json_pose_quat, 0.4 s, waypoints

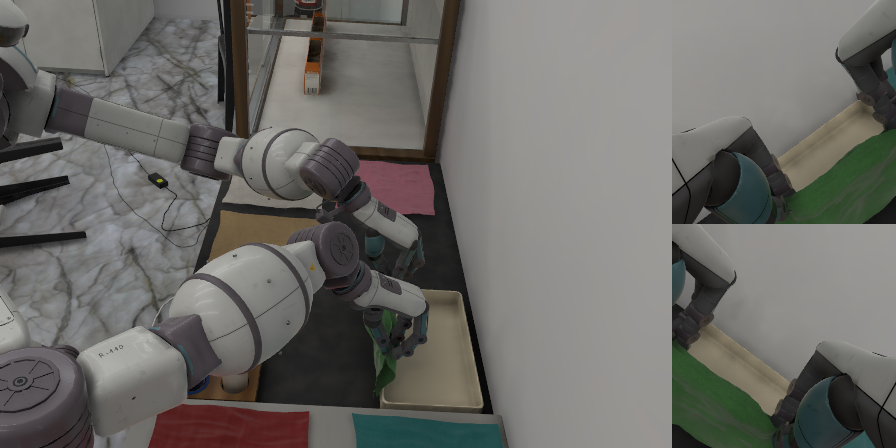R 789 -376 125, 7 -2 -100, 99 -15 7, 0, tips 19 45 154, 30 60 154, 6 61 154. L 832 -210 125, 6 -2 -100, -94 32 -7, 0, tips 14 -54 151, 29 -64 155, 6 -71 152. Base. Camera 483 -1104 927, 21 79 -58, 97 -22 5
{"right": {"position": [0.789, -0.376, 0.125], "rotation": [0.030, 0.759, 0.650, 0.022], "gripper": 0.000, "thumb": [0.019, 0.045, 0.154], "index": [0.030, 0.060, 0.154], "middle": [0.006, 0.061, 0.154]}, "left": {"position": [0.832, -0.210, 0.125], "rotation": [0.018, -0.581, 0.813, -0.028], "gripper": 0.000, "thumb": [0.014, -0.054, 0.151], "index": [0.029, -0.064, 0.155], "middle": [0.006, -0.071, 0.152]}, "base": [0.000, 0.000, 0.000]}

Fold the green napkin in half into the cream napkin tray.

{"right": {"position": [0.828, -0.387, 0.109], "rotation": [0.031, 0.759, 0.650, 0.023], "thumb": [0.025, 0.075, 0.142], "index": [0.028, 0.043, 0.147], "middle": [0.007, 0.052, 0.149]}, "left": {"position": [0.872, -0.220, 0.109], "rotation": [0.020, -0.581, 0.813, -0.030], "thumb": [0.024, -0.076, 0.142], "index": [0.029, -0.043, 0.147], "middle": [0.006, -0.068, 0.151]}}
